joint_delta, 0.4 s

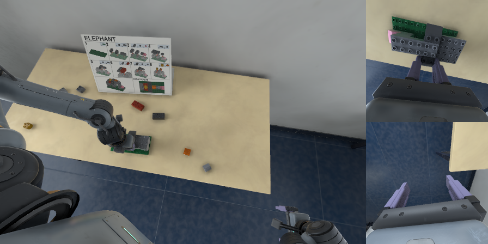R joints -15 5 7 122 20 -109 32, 330 -330 137, 0 0 -100, 84 54 0, 94. L joints 42 79 -94 128 -49 -36 -24, 199 343 87, 0 0 -100, 52 -86 0, 31. Torso joints 516. Base. Camera 205 34 864, 29 22 -93, 60 -80 0

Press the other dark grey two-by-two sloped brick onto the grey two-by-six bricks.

R500500501501500499499500 L493492497491512496494470 B500500500
